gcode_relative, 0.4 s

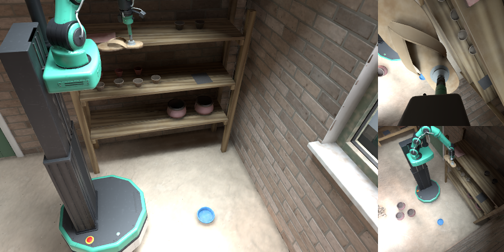R 311 377 1194, 6 11 -99, 48 87 13, 0. Camera 227 -1022 1847, 23 71 -67, 96 -26 5

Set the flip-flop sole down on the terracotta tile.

G91 G1 X-11.7 Y21.6 Z-0.5
